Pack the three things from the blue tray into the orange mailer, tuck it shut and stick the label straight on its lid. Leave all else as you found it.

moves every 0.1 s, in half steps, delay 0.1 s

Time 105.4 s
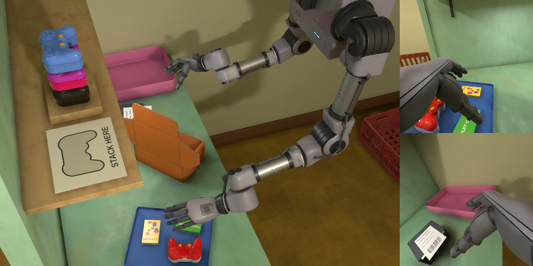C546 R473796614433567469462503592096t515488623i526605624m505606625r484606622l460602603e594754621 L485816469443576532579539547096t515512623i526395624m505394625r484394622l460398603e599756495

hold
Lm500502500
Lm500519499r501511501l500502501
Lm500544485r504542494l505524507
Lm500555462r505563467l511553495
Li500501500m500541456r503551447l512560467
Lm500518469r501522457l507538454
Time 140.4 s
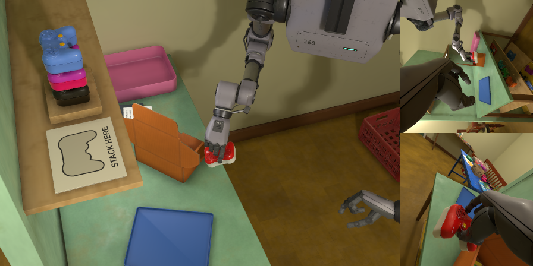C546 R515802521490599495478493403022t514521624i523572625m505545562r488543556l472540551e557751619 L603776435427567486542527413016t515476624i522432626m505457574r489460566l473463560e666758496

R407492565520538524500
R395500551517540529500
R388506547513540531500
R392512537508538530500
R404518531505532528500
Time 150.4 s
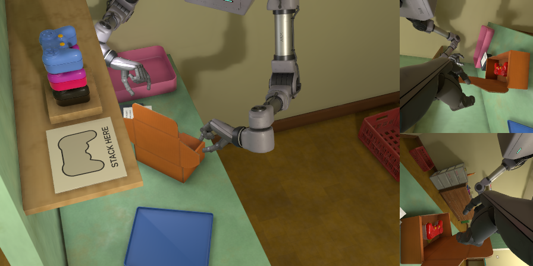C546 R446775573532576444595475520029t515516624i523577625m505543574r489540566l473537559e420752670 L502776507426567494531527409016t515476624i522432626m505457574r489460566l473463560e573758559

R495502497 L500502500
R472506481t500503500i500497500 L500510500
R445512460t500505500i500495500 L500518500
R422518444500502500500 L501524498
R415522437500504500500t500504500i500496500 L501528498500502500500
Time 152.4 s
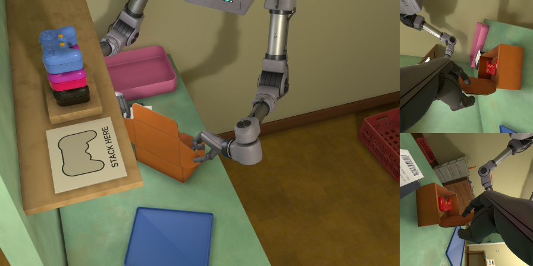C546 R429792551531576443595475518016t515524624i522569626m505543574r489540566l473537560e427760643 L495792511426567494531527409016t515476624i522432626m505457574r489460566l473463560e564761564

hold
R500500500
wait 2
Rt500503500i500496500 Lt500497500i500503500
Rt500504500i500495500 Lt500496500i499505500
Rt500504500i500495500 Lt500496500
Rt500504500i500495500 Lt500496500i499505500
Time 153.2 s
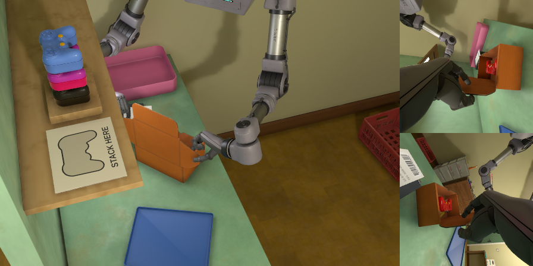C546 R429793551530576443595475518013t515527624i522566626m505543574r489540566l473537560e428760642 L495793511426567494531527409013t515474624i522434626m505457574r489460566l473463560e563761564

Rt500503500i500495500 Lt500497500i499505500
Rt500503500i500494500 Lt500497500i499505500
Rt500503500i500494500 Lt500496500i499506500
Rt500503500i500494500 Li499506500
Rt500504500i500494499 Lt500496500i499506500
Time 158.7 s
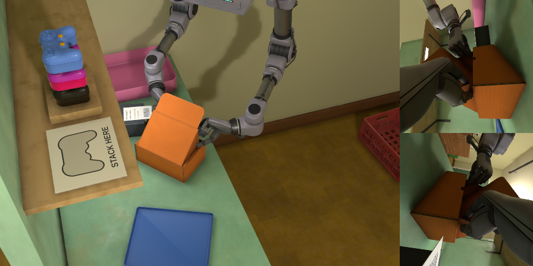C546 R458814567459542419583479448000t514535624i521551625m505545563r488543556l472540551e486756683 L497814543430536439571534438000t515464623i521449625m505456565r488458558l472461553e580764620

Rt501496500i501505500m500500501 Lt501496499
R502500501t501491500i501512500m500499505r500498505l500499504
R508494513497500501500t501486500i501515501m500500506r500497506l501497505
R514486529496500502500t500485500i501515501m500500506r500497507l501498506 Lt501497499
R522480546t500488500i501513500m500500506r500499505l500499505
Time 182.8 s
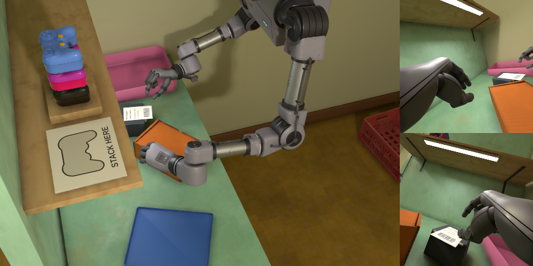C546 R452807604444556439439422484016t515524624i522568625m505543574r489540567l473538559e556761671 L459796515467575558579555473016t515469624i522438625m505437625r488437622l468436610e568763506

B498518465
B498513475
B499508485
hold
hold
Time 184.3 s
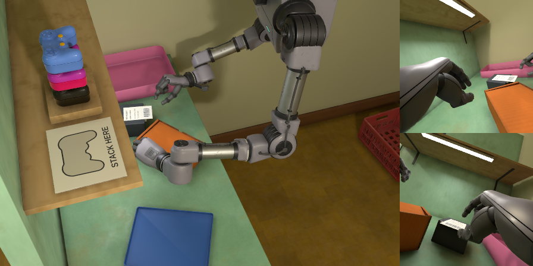C546 R461815602437556447438422492016t515524624i522568625m505543574r489540567l473538559e569764655 L454796520475575561575555464016t515469624i522438625m505437625r488437622l468436610e561764498

R499536463
R495520479
hold
hold
hold
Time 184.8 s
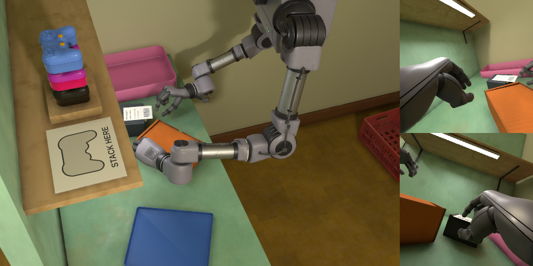C546 R461822595436556447438422493016t515524624i522568625m505543574r489540567l473538559e566766646 L454796520475575561575555464016t515469624i522438625m505437625r488437622l468436610e561763498

hold
hold
R486500503t500503500i500497500
R472500502503500499500t500504499r500500499
R461498500t500501500i500499500
R462500498t500501500i500499500
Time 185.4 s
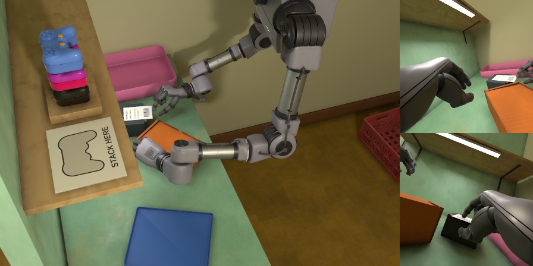C546 R457822595436557448437422492012t515527624i522566625m505543574r489540566l473538559e563766646 L454796520475575561575555464016t515469624i522438625m505437625r488437622l468436610e561764498

R466500496t500505499i499494498m500500499r500500499
R473500496t500500501i500499500m500500501r500500501
R485500497t500501500i500498500m500501500r500500501
R496500499t500498501i500503501m500500501
Rt500499500
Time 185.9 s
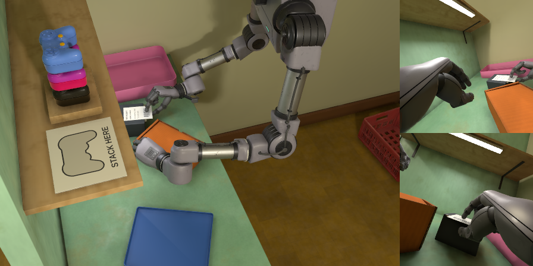C546 R450822595436557448437423492010t515528624i522564625m505544574r489540566l473538559e557767645 L454796520475575561575555464016t515469624i522438625m505437625r488437622l468436610e561763498

hold
Rt500502500i500499500
Rt500505500i500496500
hold
Rt500504500i500496500
Rt500504500i500496500
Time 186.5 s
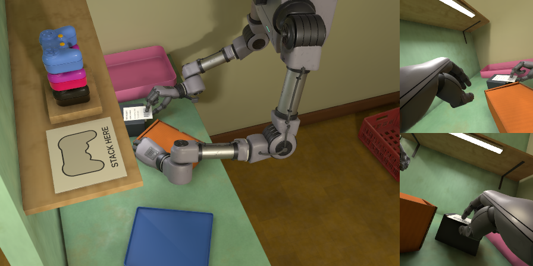C546 R450822595436557448437423492005t515532624i522562625m505543574r489540566l473538559e557767645 L454796520475575561575555464016t515469624i522438625m505437625r488437622l468436610e561763498

Rt500504500i500496500
Rt500504500i500496500
Rt500504500i500495500
Rt500504500i500495500
Rt500504500i500501500
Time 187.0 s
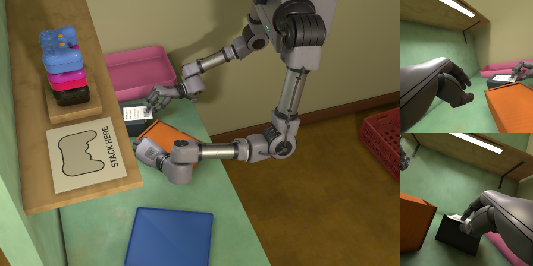C546 R450822595436557448437422492000t515538624i521557626m505543574r489540566l473538559e557767645 L454796520475575561575555464016t515469624i522438625m505437625r488437622l468436610e561763498

Rt500502500i500499499
Rt500504498i499493497m500500499r500500499
R498498499t500504498i499490497m500500497r500500497l500500498
R496488499
R493478500t501505499i500493498m500500497r500500497l500500497
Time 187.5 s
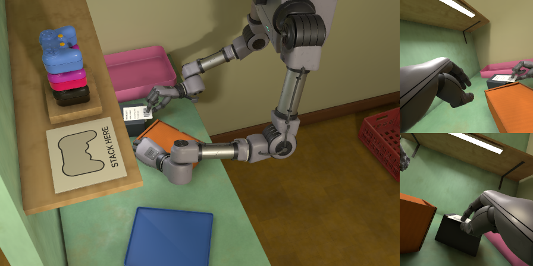C546 R450821594436557448437422492000t515539624i521555625m505543573r489540565l473538558e557767645 L454796520475575561575555464016t515469624i522438625m505437625r488437622l468436610e561763498

R493470500i500495499m500500497r500500497
R493466500i500497499m500500497r500500497l500500498
R500468500m500500497l500501498
R504468501t500503499i500498499r500501498
R509468501t500502499r500501499
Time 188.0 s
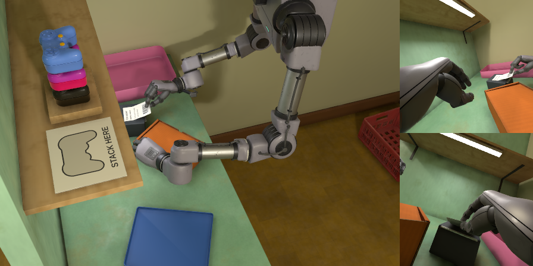C546 R449813594436557448437423491000t515541624i521552625m505543568r489540561l473538555e560767646 L454796520475575561575555464016t515469624i522438625m505437625r488437622l468436610e561764498

R512470501r500501500
R512472501
R511476498497500501500
R513476487494494501500
R519476472490486500500l500500501
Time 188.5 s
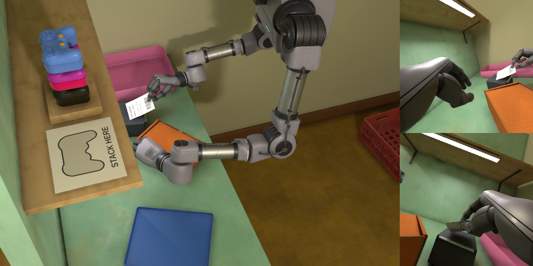C546 R452806594437556447437422492000t515541624i521552625m505543567r488541560l473538554e567766646 L454796520475575561575555464016t515469624i522438625m505437625r488437622l468436610e561763498

R526476440482472502500m500500501
R534480414474460502500
R537480400471452500500
R542478393471448497500
R544476397474446492500
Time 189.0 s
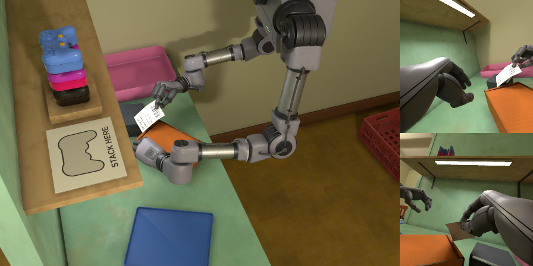C546 R461799573458543420441420488000t515541624i521552625m505543568r488541560l473539555e566767638 L454796520475575561575555464016t515469624i522438625m505437625r488437622l468436610e561764498

R542480407478448490500
R535492424484456489500t501503499i500497499m500500499l500500499
R526502445488468492500r500500499
R515504471493482495500
R506500492498492499500m500501499
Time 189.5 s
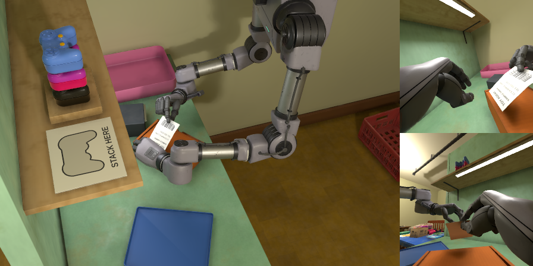C546 R472796553494530405441422479000t515541623i521552625m505543568r488541560l473538554e557767625 L454796520475575561575555464016t515469624i522438625m505437625r488437622l468436610e561764498

Ri500498499
Rt500502500
R500504500499502497500m500500501r500500501
R499512504497506493500i500498500
R501520513496508488500 L501502503
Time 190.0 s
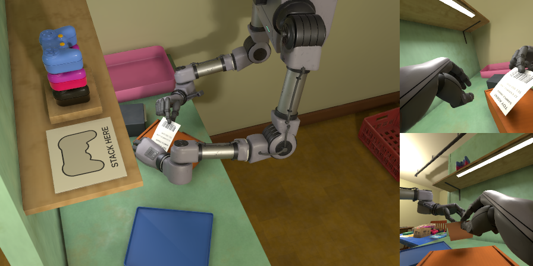C546 R472797553495530405440423479000t515541624i521552625m505544567r488541560l473538554e556767625 L454796520475575561575555464016t515469624i522438625m505437625r488437622l468436610e561763498

R506530516497508491500 L508508520
R509538516499504494500t501503499i500497499 L516516537
R507538512l500500501 L522522549
R504532508i500497499 L522522554
R503528507 L522524554
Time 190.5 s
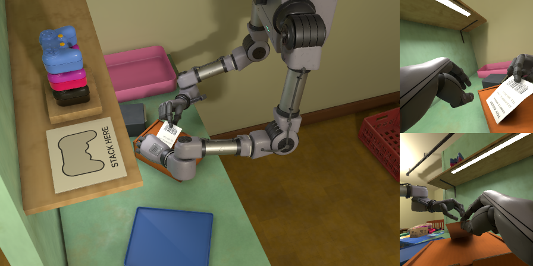C546 R474805556493528404434427483000t515541624i521552625m505544568r488541560l473538555e555768628 L458800528475575561575555464016t515469624i522438625m505437625r488437622l468436610e564765504

R503526507 L522524554
R503522502 L519530547
R502518501 L515534535
R500510500 L509536518
L503532507
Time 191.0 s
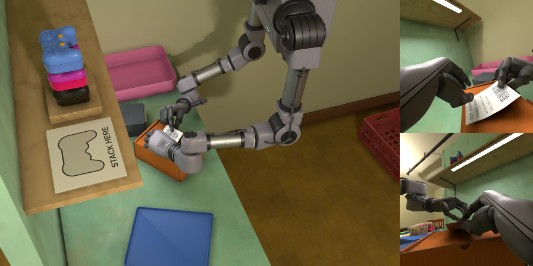C546 R474811557493529404434426483000t515541624i521552625m505544568r488541560l473538555e551768629 L462808540474575561575555464016t515469624i522438625m505437625r488437622l468436610e568768516

L499526502
L500522500
L500520500
L501520498
L502524501t499503501
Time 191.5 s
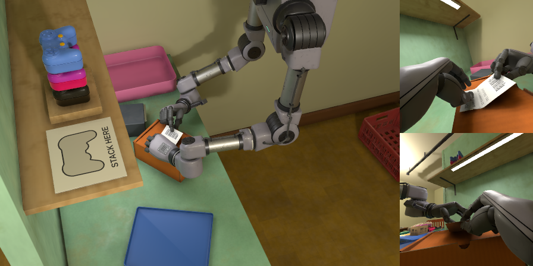C546 R474811557493529404434426483000t515541624i521552625m505544568r488541560l473539555e551768629 L462814540474575561575555464012t517464623i522438625m505437625r488437622l468436610e567768517

L502524501t497507502
L501520503t495512503
Lt494515504
Lt493518504r500501500
Lt492520505
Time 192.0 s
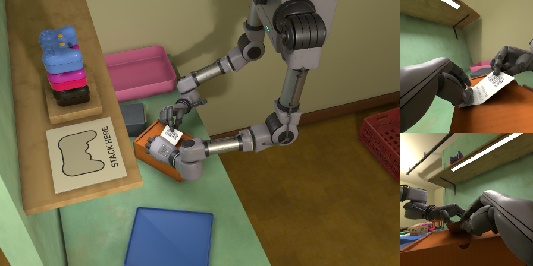C546 R474811557493529404434427483000t515541624i521552625m505544568r488541560l473539555e551768629 L463815540474574562575556464005t519458621i522438625m505437625r488437622l468436610e566767516

Ri500498499 Lt492522505
Rt500501500i500499500 L501514503t491524505
Rt500499500i500501500 Lt490526505
L501514503t489528504
Rt500499500i500501500 Lt488530504
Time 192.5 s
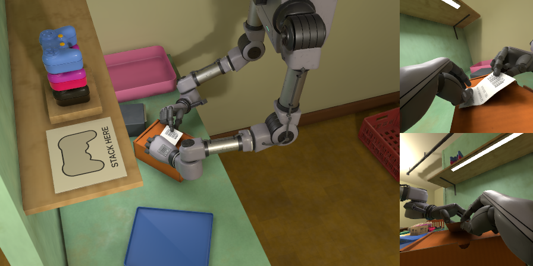C546 R474811557493529404434427483000t514541624i521553625m505544568r488541560l473538555e551768629 L462815540474574562575556464007t519459622i522438625m505437625r488438622l468436610e566768516

R499500502t500498500i500502500 Lt488531504
Rt500496500i500503500 Lt487532503
R498500503t500492500i501507500m500500502r500499502l500500501 L504518501t486533503
R499500504t500491500m500499504r500499504l500499503 Lt486534502
R501500506t501493500m500499505r500499504l500499503 Lt485535502
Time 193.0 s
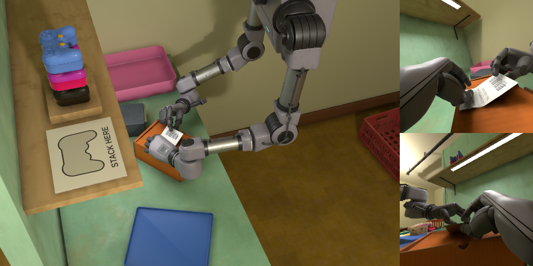C546 R474811557493529404434426483001t514534624i521558625m505544569r489541561l473538556e550768629 L462814540474574562575556464009t518462623i522438625m505437625r488438622l468436610e566768516

Rt501495500m500500504r500500503l500499503 Lt485535502
R507500507t502498500r500500502 L506520499t484535502
R509500508l500500501
R509500511t503500500m500500501 Lt484535500
R511500512t503501500 L508522498t483535500
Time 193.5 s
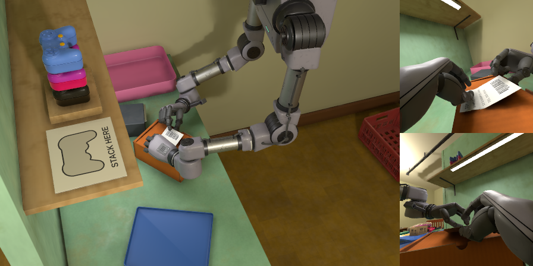C546 R474811558493528404435426483008t513529624i522560625m505544574r489540566l473537559e551768630 L462814540474574562575556465011t517464624i522438625m505437625r488438622l468436610e566768516

R513500513t504502500
R513500516 L508520498t483535500
R515500517t505502500 Lt482534500
R517500521 L509520497
R521498526t505502499 L509520497
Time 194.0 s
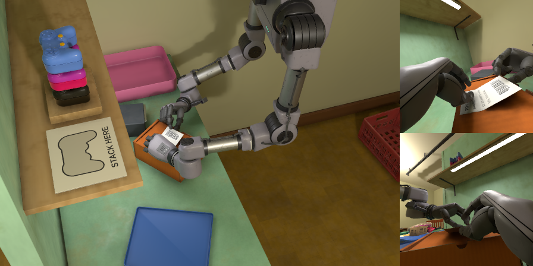C546 R475811559492528404435426483006t513530625i522560625m505544574r489540566l473537559e552768631 L461813541474574562575556465013t517466623i522438625m505437625r488438622l468436610e566768517

R523494530t505502499 Lt482532499
R525488531t503502499 L505518496
R519486525t498501500 Lt482531500
R510490510 L505518493t483531500
R504496501
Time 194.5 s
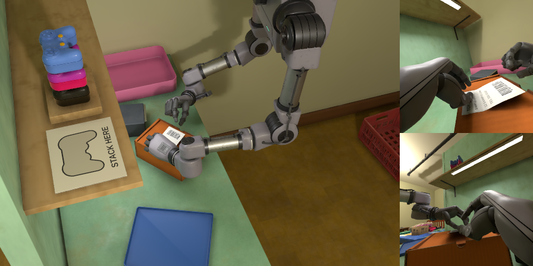C546 R480808566493529405434427482004t516533624i522561625m505544574r489540566l473537559e559768636 L462813541474574562575556465014t515467623i522438625m505437625r488438622l468436610e566768517

Rt499500500 Lt484530501
R501500498
Lt485530501
R502496501t500497500i500502500 L505516493t492520502i500501500m500501500r500501500l500502500
R513482513t500494500i501506500 L505502493t498506502m500502500
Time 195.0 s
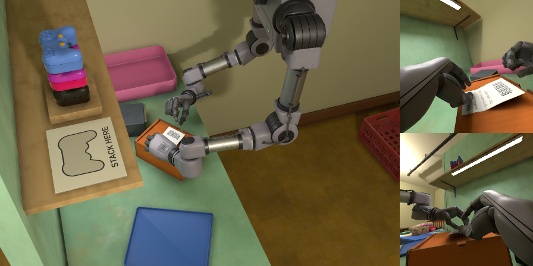C546 R480808566493529404434427483004t515533624i522561625m505544574r489540566l473537559e559768636 L462813541474574562575556465014t515467623i522438625m505437625r488438622l468436610e566768517

R522462527t500491500i501509500 L505484493t500502501r500501500
R528444534t500489500i501511500 L505468496t501500501i500501500
R523430533t500489500i501511500 L503458502t502496499i500502500m500501500
R516426526t500490500i501509500 L507466512t502492498i500505499m500502500
R512432518 L515482525t500498499i500499500m500499500
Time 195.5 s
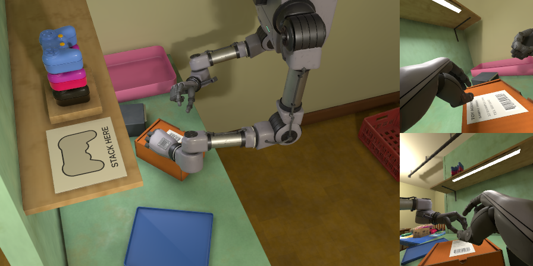C546 R485794574493529405434427482025t515519624i523575625m505544574r489540566l473537559e571766643 L463806540475575561575555464012t515467624i522440625m505440625r488439622l469438610e569768517

R511444512 L524502536t500495499i500501500m500501500
R509458508 L526518540t499503502i500498501m500499501
R504478505 L520534528t500503501
L507542512
R498498499 L502544501
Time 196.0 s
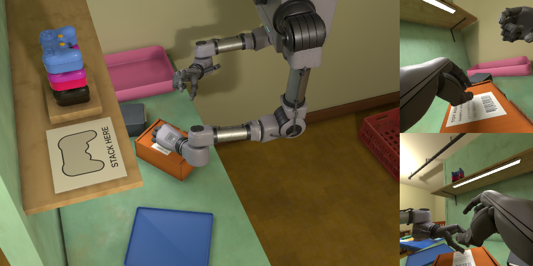C546 R487783577493529405434427482032t515514624i523578625m505544574r489540566l473537559e578763648 L468810549475575561575555464011t515466624i522440625m505439626r488439622l469438610e574768525

L501542498
L501528498
L499512502
L499488502t496510504r500501500
L501466503t495512504
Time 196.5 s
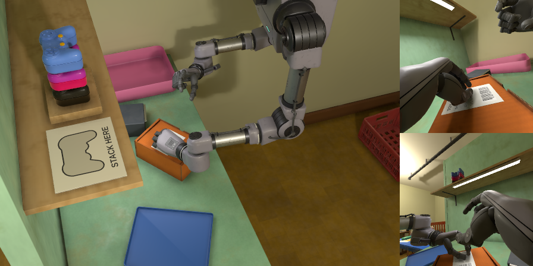C546 R487783576493529404434427483032t515514624i523578625m505544574r489540566l473537559e578763648 L468815548474575561575555464005t518460622i522440626m505439626r488438621l469438610e572768524

L504456505t496511503
L508460513t499501500
L518482530t501497499
L528504541
L525526534
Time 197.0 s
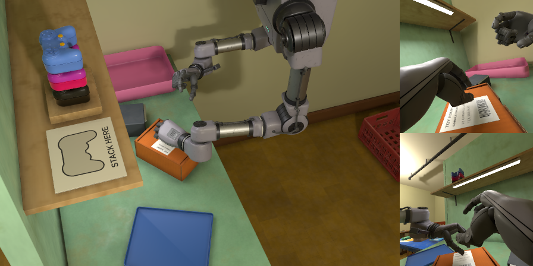C546 R487783576493529404434426483032t515514624i523578625m505544574r489540566l473537559e578763648 L471807553475575561575555464014t514468625i522440626m505439626r488439621l469438610e576768529

L513540516
L502542504
L500538500
L500526500
L502512501t497507502
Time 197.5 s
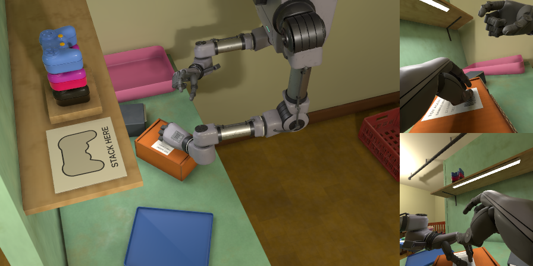C546 R487783576493529404434427483032t515514624i523578625m505544574r489540566l473537559e578763648 L474816556474575561575555464004t518459622i522440626m505439626r488439621l469438610e577767532

L501492503t496511503
L501470503t496513503
L500454500t497512503
L501450498t499502501
L500466500t501497500
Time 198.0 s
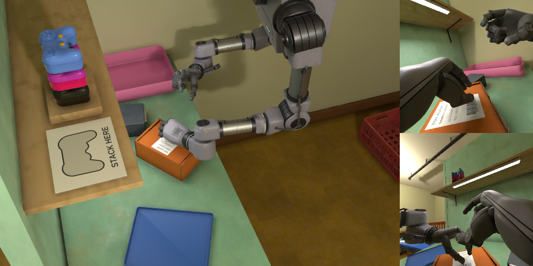C546 R487783576493529404434427483032t515514624i523578625m505544574r489540566l473537559e577763648 L474809556475575561575555464017t514472625i522440626m505439626r488439621l469438610e579767533

Lt501495499
Lt501497499
hold
L498496499i500499500r500499500
L498474499t500504500i500495500m500496500r500496500l499496500
L502448497t500508500i501492500m500493500r499493500l499493500
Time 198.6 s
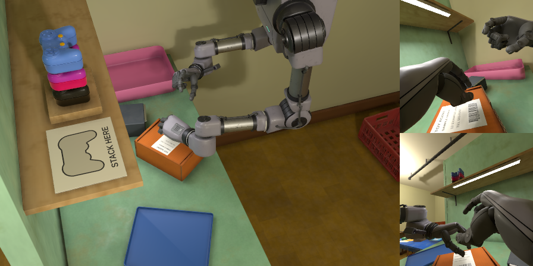C546 R487783576493529404434427483032t515514624i523578625m505544574r489540566l473537559e578763648 L474806556475575561575555464012t515467625i522440626m505439626r488439621l469438610e580767534

L506432487t500510500i501490500m500490500r499490500l498490500
L510424478t500511500i501489500m500489500r499489500l498491500
L511426474t500511500i501489500m500489500r499489500l498490500
L511430474t500509500i501492500m500492500r499492500l498492500
L509446480
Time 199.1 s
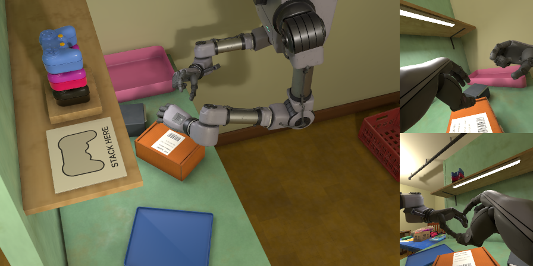C546 R487783576493529404434427483032t515514624i523578625m505544574r489540566l473537559e577763648 L475788552474575561575555464040t515480625i523425626m505425626r487425621l466425610e582767533

L506462485
L503478492
hold
hold
hold
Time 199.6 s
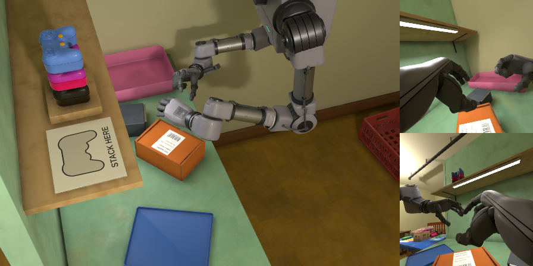C546 R487783576493529404434427483032t515514624i523578625m505544574r489540566l473537559e577763648 L477779549475575561575555464049t515486625i523421625m505421626r486421621l465420610e584767529

hold
hold
hold
hold
hold
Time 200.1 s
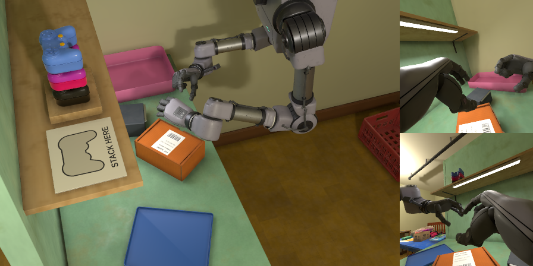C546 R487783576493529404434427483032t515514624i523578625m505544574r489540566l473537559e578763648 L477779549475575561575555464049t515486625i523421625m505421626r486421621l465420610e584767529

hold
hold
hold
hold
hold
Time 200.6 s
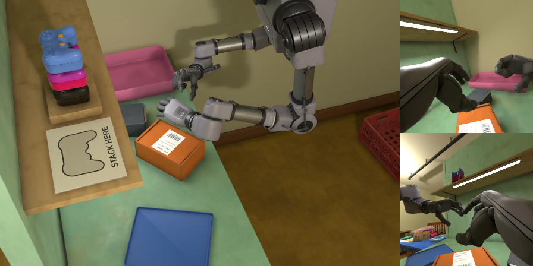C546 R487783576493529404434427483032t515514624i523578625m505544574r489540566l473537559e578763648 L477779549475575561575555464049t515486625i523421625m505421626r486421621l465420610e584767529

done
